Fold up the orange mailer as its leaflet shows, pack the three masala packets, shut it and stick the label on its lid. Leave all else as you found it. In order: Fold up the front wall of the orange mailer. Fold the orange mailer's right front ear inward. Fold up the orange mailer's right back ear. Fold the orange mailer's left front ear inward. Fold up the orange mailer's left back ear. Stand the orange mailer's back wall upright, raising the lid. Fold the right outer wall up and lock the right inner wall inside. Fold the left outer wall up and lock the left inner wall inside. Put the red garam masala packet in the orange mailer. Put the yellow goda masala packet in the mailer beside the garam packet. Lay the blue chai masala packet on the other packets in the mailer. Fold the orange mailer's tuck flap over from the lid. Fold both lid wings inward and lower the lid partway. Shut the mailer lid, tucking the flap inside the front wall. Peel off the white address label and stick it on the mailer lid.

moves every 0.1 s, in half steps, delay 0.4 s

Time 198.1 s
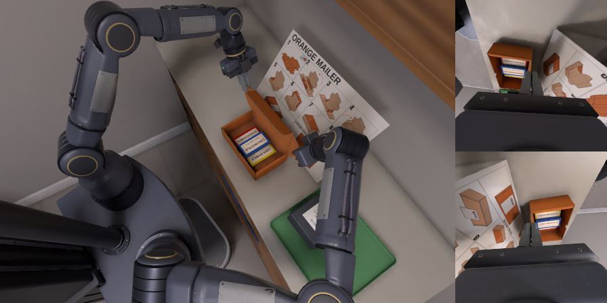C566 R546679324484592537409501459002e536627225 L510679383527591469577499564002e433592362

R480506499507536498500e484468488 L490502487501466496500
R479506501506534499500e483466492 L491502485501466496500
R479506501506534499500e483466499 L490502484501466496500
R480506502507536498500e482464503 L491502485501466496500
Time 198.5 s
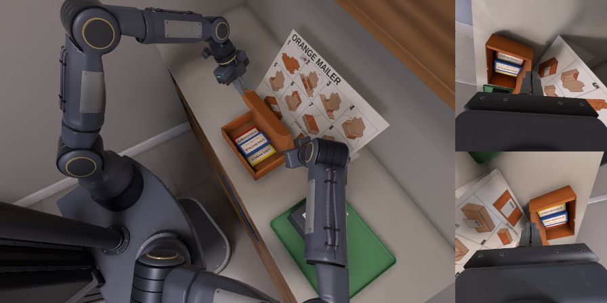C566 R543679323496590542401504483002e532621220 L507679380537591478558496581002e427585357

R480506502507534498500 L492502484499466494500
R480506502506534499500 L494502485499466494500
R482506503506534499500 L494502482499466494500
R482506503506536499500 L495502483499466494500
